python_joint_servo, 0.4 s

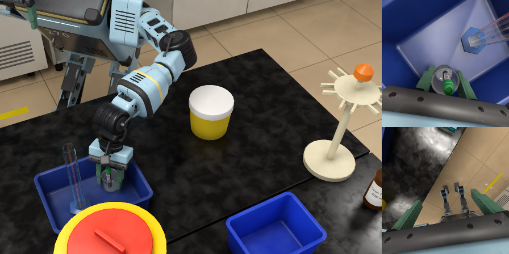R joints 166 2 -84 66 -53 112 -106, 431 25 348, 0 0 -100, 0 -100 0, 110. L joints -35 133 61 74 102 -67 -157, 666 388 37, 26 -1 -97, -1 -100 0, 46. Torso joints 297. Camera 1399 789 1101, -68 -16 -71, -28 96 5
right.servo_j([2.890, 0.041, -1.458, 1.153, -0.923, 1.951, -1.857])
right.gripper.move(0.110)
left.servo_j([-0.613, 2.324, 1.060, 1.287, 1.778, -1.172, -2.737])
left.gripper.move(0.046)
torso.move(0.297)

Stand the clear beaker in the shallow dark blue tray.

right.servo_j([2.890, 0.040, -1.458, 1.151, -0.923, 1.951, -1.858])
left.servo_j([-0.619, 2.325, 1.058, 1.284, 1.778, -1.164, -2.738])
left.gripper.move(0.041)
